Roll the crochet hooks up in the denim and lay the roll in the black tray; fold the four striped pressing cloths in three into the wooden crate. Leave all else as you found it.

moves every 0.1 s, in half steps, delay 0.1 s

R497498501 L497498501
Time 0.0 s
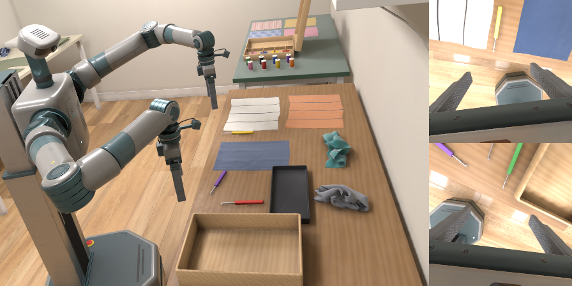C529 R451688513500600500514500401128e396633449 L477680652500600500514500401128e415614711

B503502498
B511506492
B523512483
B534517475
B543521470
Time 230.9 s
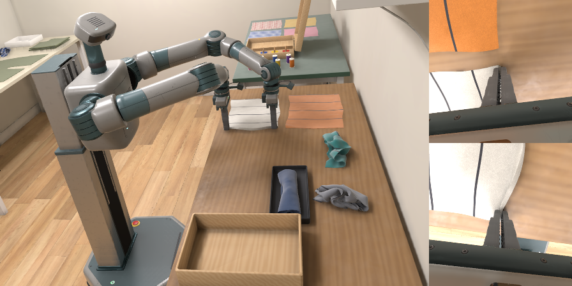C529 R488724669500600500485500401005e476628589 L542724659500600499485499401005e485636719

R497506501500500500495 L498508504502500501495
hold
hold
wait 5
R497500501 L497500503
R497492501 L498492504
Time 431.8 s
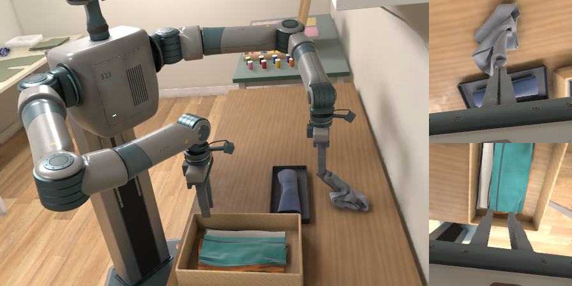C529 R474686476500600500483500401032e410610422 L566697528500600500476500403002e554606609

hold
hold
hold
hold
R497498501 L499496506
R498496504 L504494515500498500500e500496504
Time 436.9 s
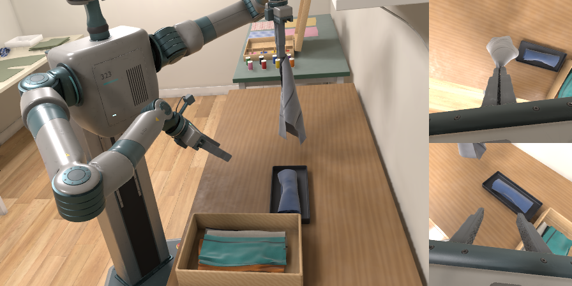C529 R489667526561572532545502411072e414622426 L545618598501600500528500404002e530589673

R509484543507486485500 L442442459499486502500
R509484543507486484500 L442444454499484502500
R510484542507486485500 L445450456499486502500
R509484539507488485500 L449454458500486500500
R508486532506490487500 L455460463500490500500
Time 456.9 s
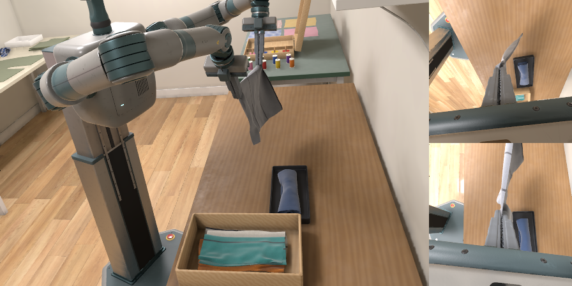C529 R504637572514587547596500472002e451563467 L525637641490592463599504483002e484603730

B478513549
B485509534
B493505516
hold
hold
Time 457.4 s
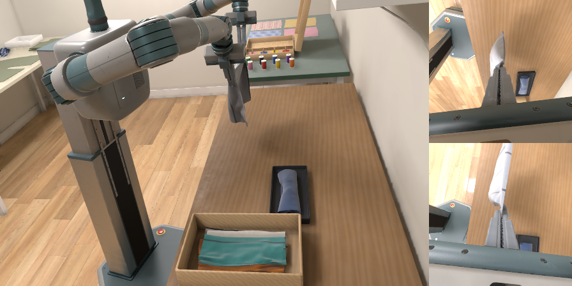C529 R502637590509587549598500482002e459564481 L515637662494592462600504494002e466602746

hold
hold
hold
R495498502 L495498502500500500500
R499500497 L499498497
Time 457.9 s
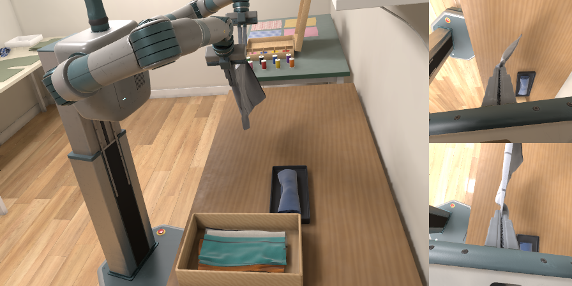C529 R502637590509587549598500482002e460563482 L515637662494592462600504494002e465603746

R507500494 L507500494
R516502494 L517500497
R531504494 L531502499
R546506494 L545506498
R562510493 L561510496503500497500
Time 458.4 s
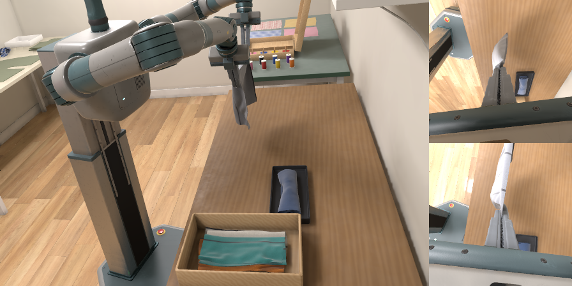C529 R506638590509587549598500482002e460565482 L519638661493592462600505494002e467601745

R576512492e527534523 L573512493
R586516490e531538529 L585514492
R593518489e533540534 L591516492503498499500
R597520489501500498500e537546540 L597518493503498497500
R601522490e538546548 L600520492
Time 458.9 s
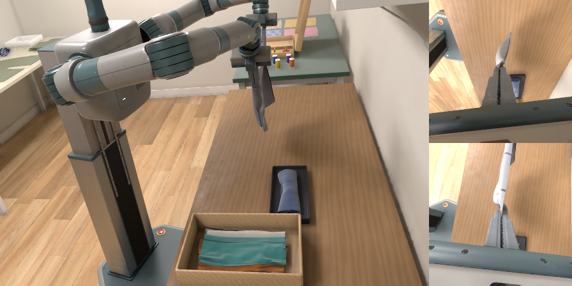C529 R526642588508587549599501483002e468574489 L539642659493593463600505494002e480594739

R602524488 L598522491
R597526489499500497500 L595524492503498497500
R593528489 L589526492
R586528490 L582528493e559476447
R574528491 L573528493503500497500e553482449
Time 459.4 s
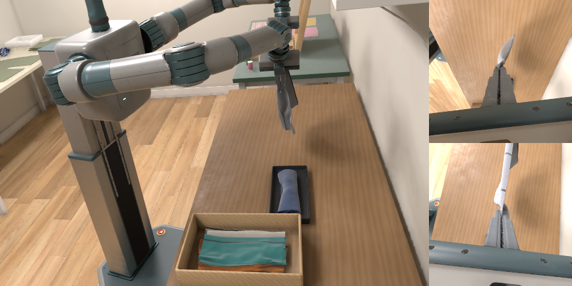C529 R548648587507587549599501484002e475585501 L560648658493593464600505495002e492589729

R561530492 L562526495
R543530493 L544526495503500497500
R528530495 L526528496
R511532496 L509532500502500496500
R496536498500500496500e505520504 L496536500
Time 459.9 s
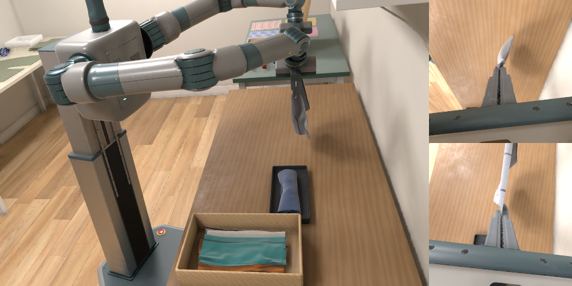C529 R558654586508587549599500483002e479592508 L569655657494594466600504495002e499588723

R485544500 L483540503500500496500
R478546501500502496500 L477544503501500494500
R471552500500502496500 L472550505501502494500
R466552502500502496500 L469550506499502493500
R464554502499500493500 L466550507499504493500
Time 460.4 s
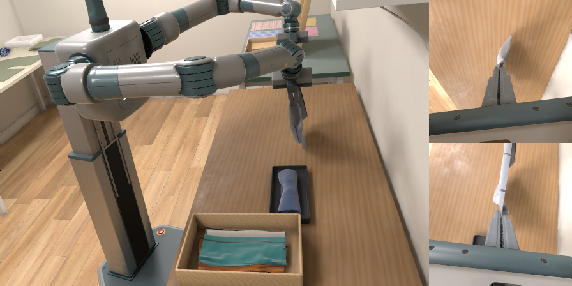C529 R553665587511587549598497483002e477596504 L565665658498594465600500494002e495593727

R464552502e492514479 L464548506
R463548503500502496500e493512482 L463548505501504494500
R462548503500502496500 L460548506501504494500e482512516
R458548505499502493500 L457546507501504494500
R454548506499502493500 L453546507500504496500
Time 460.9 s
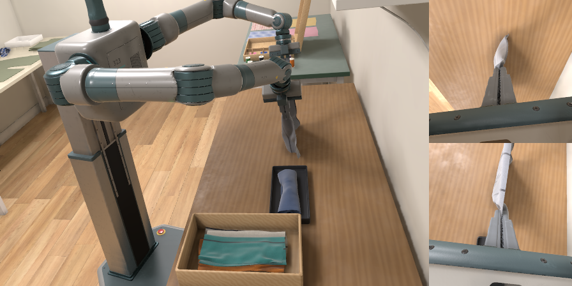C529 R546676588515586548598493482002e475597498 L558677659501594465600496491002e489596732

R447552507499502493500 L448548509500506496500
R445552506 L445550511501506494500
R439554508501500494500 L440552511501508494500
R437554509499502493500 L438554512501508494500
R434554510499502493500 L436552511501508494500
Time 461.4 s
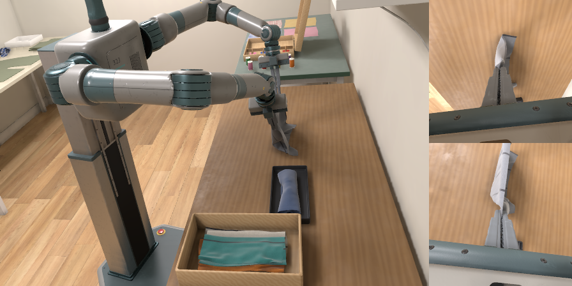C529 R534688590520586547597488481002e474599494 L546688661503593465599492487002e481600738

R434552510499502493500e500496500 L435552513501508494500
R432552509 L433550512501508494500
R431552508499502493500 L433552512501508494500
R430552510 L433550512501508494500
R432550511501502494500 L433548512500508496500
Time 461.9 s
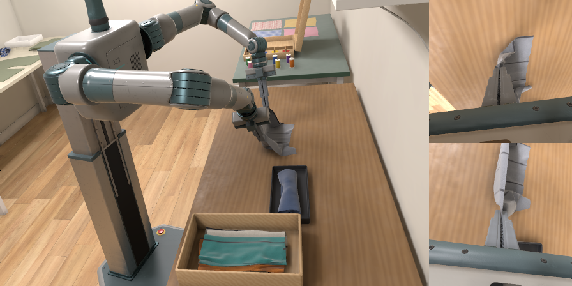C529 R520700592525585546596483479002e474600494 L532700663506593464597487481002e473603743

R434548510501502494500 L433546512500508496500
R435546508499502493500 L436544511501508494500
R437544509499500493500 L439542510501508494500
R441540509501500494500 L443540510501508494500
R446536509501502494500 L448536509
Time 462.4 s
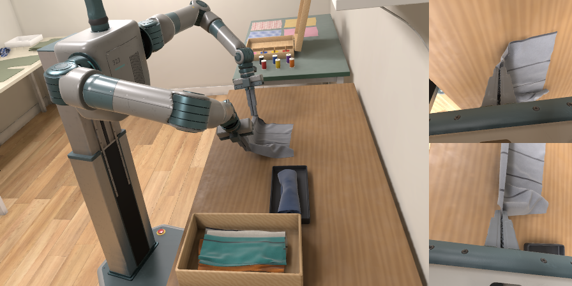C529 R507710594529585545595479479002e471615490 L519710665507593464595483475002e466604746

R448532509 L449532510502506496500
R453530507500502496500 L455528508502506496500
R458526505 L459526508502506496500
R463522503500500496500 L464522506
R470516504 L472516505501504498500
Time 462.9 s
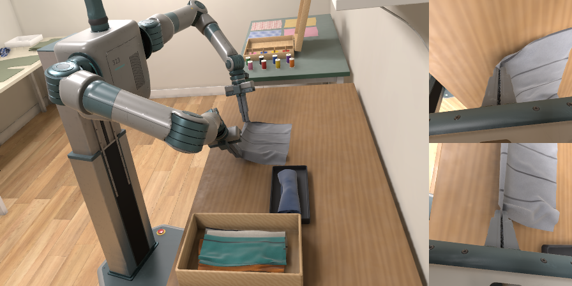C529 R498717596532584545594476477002e467628488 L510717667508593464594481472002e463605747

R477512503 L481510504
R484506502 L486506502
hold
L496500500
hold
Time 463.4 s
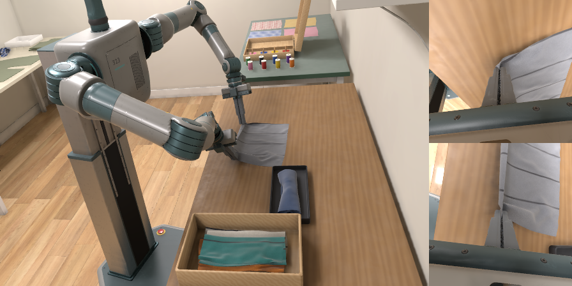C529 R495719597532583545594475478002e466631488 L507719667508593463594480471002e463605747

hold
R495500506 L496500509
R493504515 L494502517
R490506528 L491506529
R489508535e511518534 L490508537e487488505
R486508536e510520533 L486508537
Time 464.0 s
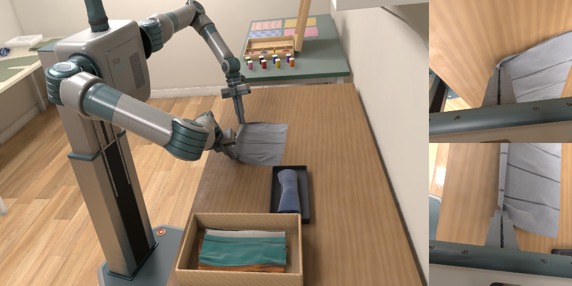C529 R494720601532584544594475478002e467634492 L506720671508593463594480471002e460604748

R484508530501500498510e507518527 L484506532503500499510
R483504519501500498509 L485504519503500499508
R483502510501500498509 L485502509503500499519
R483500503500500500500 L484500502500500500500
R482502501500500500517 L484500502500500500515
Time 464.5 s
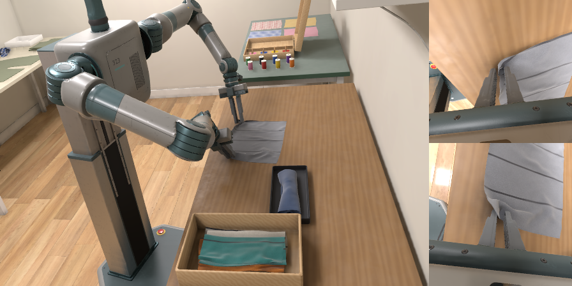C529 R491722605533583544594475477021e467637495 L503722676508593464594480471021e457602749

R481500503 L482500501
R479502504 L481500503
R472502505 L475498502
R466502507 L470498504501502503500
R459502508 L463498505502502505500
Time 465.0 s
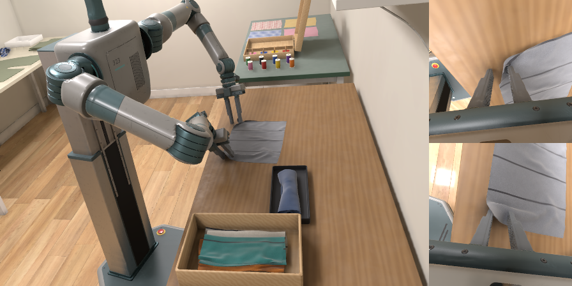C529 R487722605534583544594474477030e466639495 L499722677508593464594481470032e455601750

R455504508 L460500506501502507500
R457504507 L464500506500502509500
R463502505501500503500 L472496503502502510500
R471492502499506508500 L483484499504506506500
R477478498498512514500 L489470495507512503500
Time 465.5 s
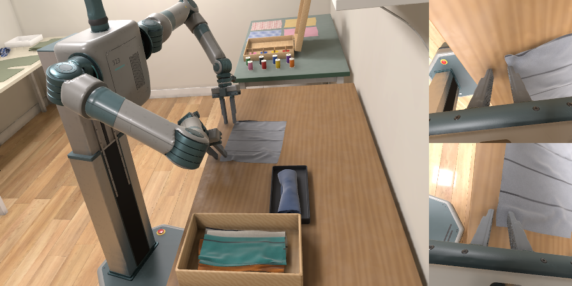C529 R480721606533583544594475476032e464643495 L492721678501594465594487468032e453600751

R485456495495524522500e525464518 L495452491511520500500
R489442491494532528500 L497438488513528499500
R491442490492538532500 L498438484513532495500
R493452490493538530500 L498448484511532494500
R494468495496528520500 L497468488509522495500
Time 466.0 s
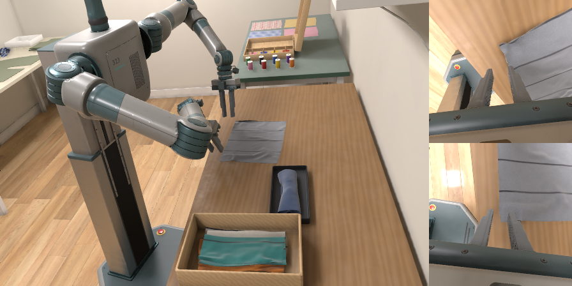C529 R478711605525591533589492455032e469636499 L492710675497596474585489449032e452599751

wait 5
R498500499 L498498499
hold
hold
hold
R499494497499512508500 L502494486503512497500
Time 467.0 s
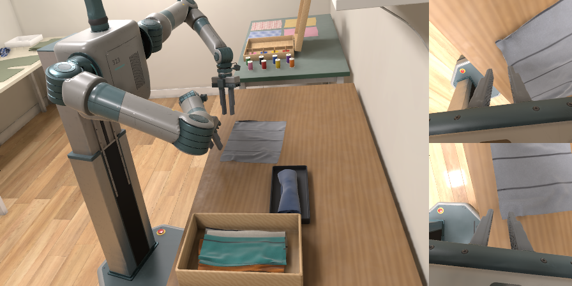C529 R478710605523592531586495450032e470635500 L492708674497597476583489445032e453599751

R500492496496526514500 L506492472505524494500
R500488496496536520500 L513490456508534492500
R502490495496540520500 L523492444509536491500
R502490495496542520500 L533492431509538491500
R502490495496544520500e507502523 L539492421509540491500
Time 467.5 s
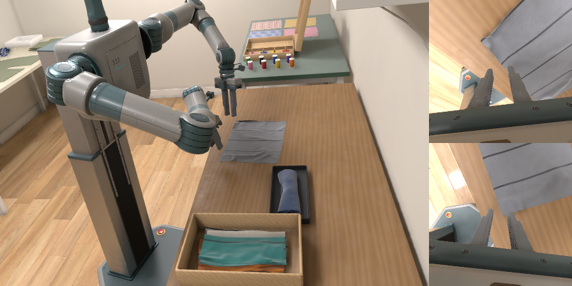C529 R478708604517596523571504430032e471636504 L496707665497598482567489427032e466603746

R502490495494546519500 L546490411509542491500
R504490495494546517500 L549492404509544491500
R505492494493546516500 L555492397509544491500e626522409
R505492494493546515500 L558492394508544492500e625512396
R507492494493546515500 L561492393508542492500e618508388
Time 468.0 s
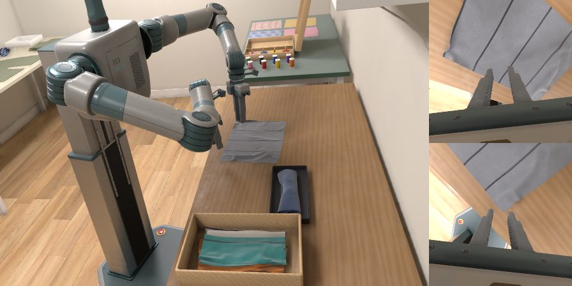C529 R480706603510599513542508409032e472637509 L508706644498599489539491408032e493608729

R506492496494546513500 L561492392507542494500
R507494494493544510500 L560494391507542494500
R504494495493540510500 L561494393507540494500
R504494495492538508500 L556494398506536496500
R505494498492536508500 L556494404506534496500
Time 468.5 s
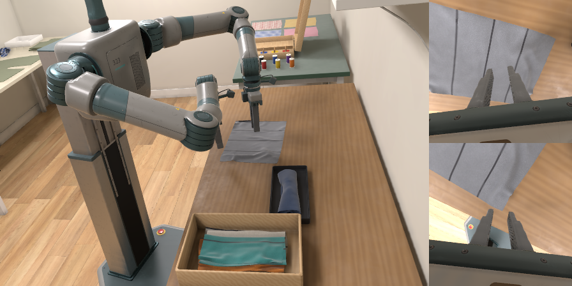C529 R482705602504600506509505401032e473639513 L523705621499600495508496400032e514610704

R506496496493532506500 L550494413506530496500
R504496495495528506500 L544496421503528497500e543494409
R502496496496524505500 L536496433503524497500
R501496498497520503500 L532496442503520497500
R501498498497514501500 L523496458503514499500
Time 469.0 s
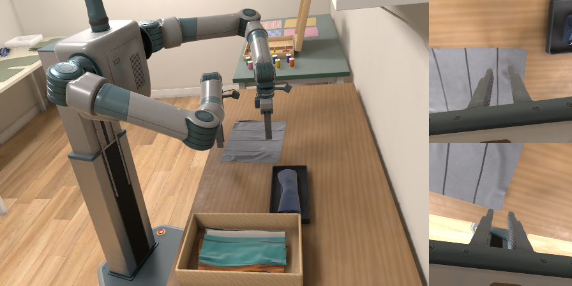C529 R483705601501600501488501401032e473640517 L533704605500600499488499401032e523609685

R500498500497510501500 L515496472501510498500
L507498485
R498498499
hold
hold
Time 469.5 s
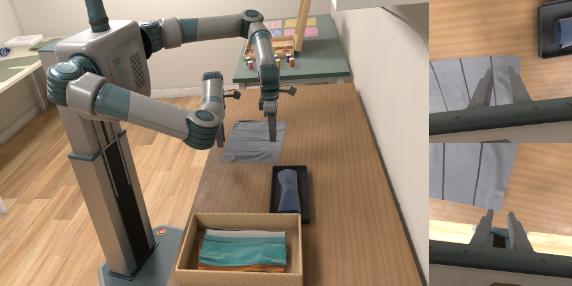C529 R483705601500600500483500401032e473640518 L535704601500600500483500401032e525609681

hold
hold
L497498501
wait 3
R497504501 L497506492500502500500
R497514503500502500500 L494514484500504500500
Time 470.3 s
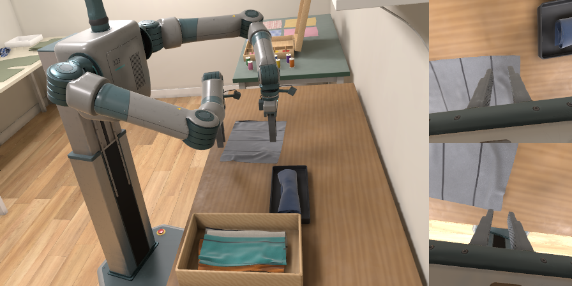C529 R483705601500600500483500401032e473640517 L535704601500600500483500401032e525609681

R498528505500504500500e496512505 L491528472500506500500
R498538505e493518506 L488538464500508500500
R499548508501506498500e490524507 L488546458500510500500
R497552507 L488550458501512498500
R497550507501506498500 L488548464501510498500
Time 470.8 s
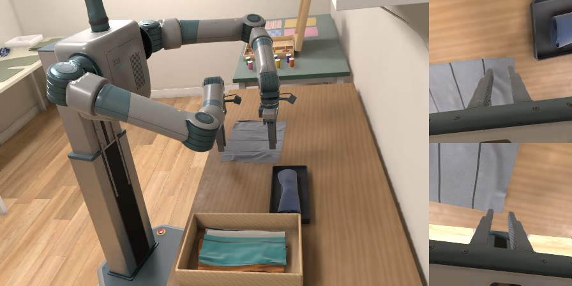C529 R483712602500600499480500402032e471645519 L534712595500600500478500403032e527615672

R498544505 L490544474501508498500
R497536503 L493536486
R497530501 L496530494
R497526501 L497526497
R498526499 L496524498
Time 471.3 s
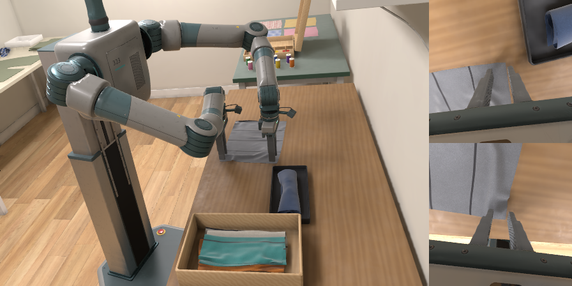C529 R483721603501600500478500402032e470649520 L533721590500600500473500404032e527619668

R499520497 L498518499
R498514499 L498514499
hold
hold
hold
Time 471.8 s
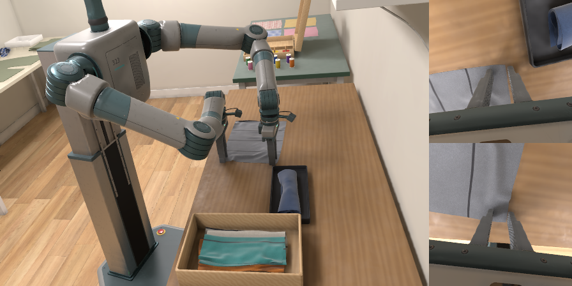C529 R483724604501600500478500402031e469651520 L533724590501600501473501404033e526622667

R498508499499500502497 L497506501497500501495
hold
L497506501
hold
hold
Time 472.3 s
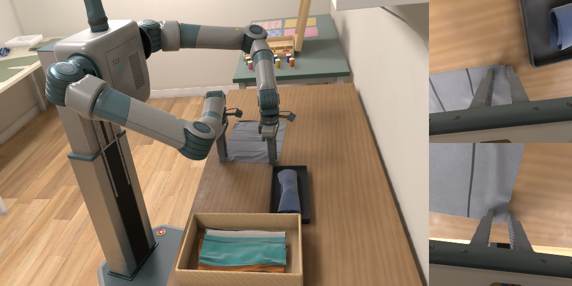C529 R483724604500600500479500402031e469651520 L533724590501600500474500404028e526622667

hold
hold
hold
R498508499498500499496 L497508501500500500496
L498508504
R497508501498500499496 L498506504499500502496
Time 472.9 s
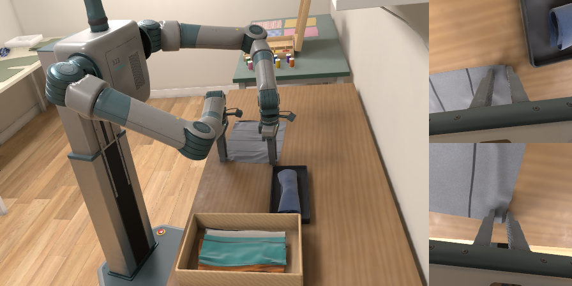C529 R483724604500600501479501402024e469651521 L533724590501600500474500404024e526622667

R498508504 L499506506
R498508504497500501496 L499506506499500502496
R499508506 L500508509
R499508506499500502496 L499508508500500500496
R499508506500502500500 L500508511
